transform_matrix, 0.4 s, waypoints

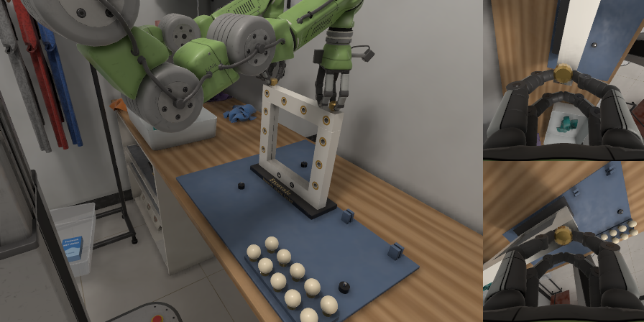R 628 -119 1135, 0 0 -100, -48 -88 0, 19, tips 19 -17 146, 18 18 145, -18 5 140, -18 -5 140. L 637 160 1134, 0 0 -100, -98 -22 0, 19, tips 18 16 145, 18 -19 146, -18 -4 140, -18 5 140. Base. Camera 40 -646 1391, 46 74 -50, 86 -52 2
right matrix: 0.878 -0.479 0.003 0.628 -0.479 -0.878 -0.003 -0.119 0.004 0.001 -1.000 1.135; gripper: 0.019; thumb: 0.019 -0.017 0.146; index: 0.018 0.018 0.145; middle: -0.018 0.005 0.140; ring: -0.018 -0.005 0.140
left matrix: 0.219 -0.976 0.003 0.637 -0.976 -0.219 0.002 0.160 -0.001 -0.003 -1.000 1.134; gripper: 0.019; thumb: 0.018 0.016 0.145; index: 0.018 -0.019 0.146; middle: -0.018 -0.004 0.140; ring: -0.018 0.005 0.140
base: 0.000 0.000 0.000

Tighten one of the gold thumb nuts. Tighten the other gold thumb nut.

right matrix: 0.446 -0.895 0.007 0.637 -0.895 -0.446 0.000 -0.112 0.003 -0.006 -1.000 1.137; gripper: 0.005; thumb: 0.018 0.007 0.134; index: 0.018 -0.018 0.126; middle: -0.018 -0.016 0.129; ring: -0.018 0.015 0.129
left matrix: -0.463 -0.887 0.002 0.649 -0.887 0.463 0.002 0.158 -0.003 -0.001 -1.000 1.134; gripper: 0.002; thumb: 0.018 -0.023 0.120; index: 0.018 0.035 0.104; middle: -0.018 0.032 0.111; ring: -0.018 -0.032 0.110
